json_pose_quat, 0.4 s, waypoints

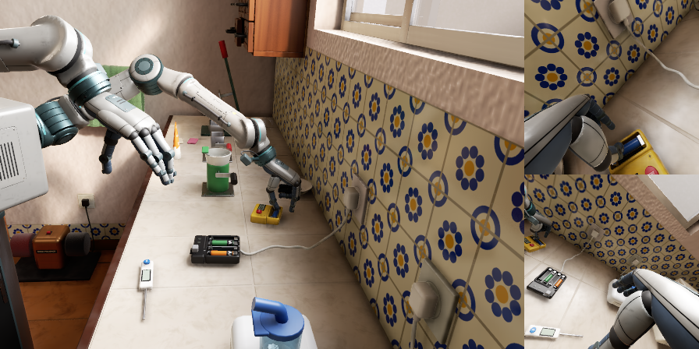R 588 -1 272, 0 0 -100, 94 35 0, 93, tips 15 -10 122, 21 103 119, 4 105 123, -13 105 119, -28 101 98. L 675 426 40, 3 -4 -100, -95 -32 -2, 10, tips 14 -27 122, 15 -68 123, 6 -37 87, -9 -32 78, -18 -32 70. Camera 1059 -455 538, -42 82 -39, 88 48 5
{"right": {"position": [0.588, -0.001, 0.272], "rotation": [0.001, 0.572, 0.820, 0.002], "gripper": 0.093, "thumb": [0.015, -0.010, 0.122], "index": [0.021, 0.103, 0.119], "middle": [0.004, 0.105, 0.123], "ring": [-0.013, 0.105, 0.119], "little": [-0.028, 0.101, 0.098]}, "left": {"position": [0.675, 0.426, 0.040], "rotation": [0.007, 0.811, -0.585, 0.024], "gripper": 0.010, "thumb": [0.014, -0.027, 0.122], "index": [0.015, -0.068, 0.123], "middle": [0.006, -0.037, 0.087], "ring": [-0.009, -0.032, 0.078], "little": [-0.018, -0.032, 0.070]}}

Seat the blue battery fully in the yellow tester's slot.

{"right": {"position": [0.590, -0.001, 0.271], "rotation": [0.001, 0.572, 0.820, 0.001]}, "left": {"position": [0.676, 0.427, 0.038], "rotation": [0.008, 0.811, -0.585, 0.022], "gripper": 0.011, "middle": [0.006, -0.036, 0.087], "ring": [-0.009, -0.031, 0.078]}}
